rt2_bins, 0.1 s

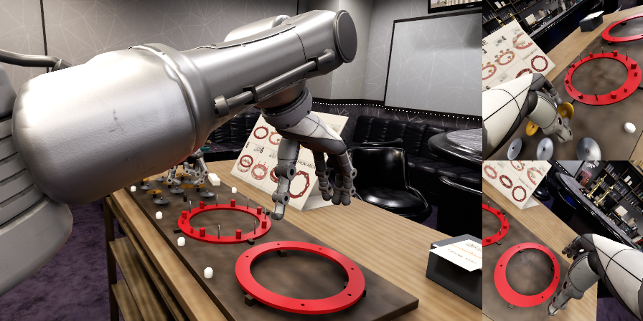R 602 -384 192, 0 0 -100, 99 17 0, 104, tips 9 -10 133, 25 112 135, 7 113 135, -11 113 131. L 578 107 72, -5 -13 -99, -93 36 -1, 18, tips 16 -26 123, 17 -74 124, 7 -48 71, -11 -45 63. Camera 283 -794 376, 44 87 -24, 89 -45 3

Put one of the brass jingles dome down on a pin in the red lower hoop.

0 128 128 128 128 128 128 0 128 128 128 128 128 128 128 128 128 128 128 128 127 110 129 128 128 142 247 128 128 128 128 128 128 128 128 128 128 128 128
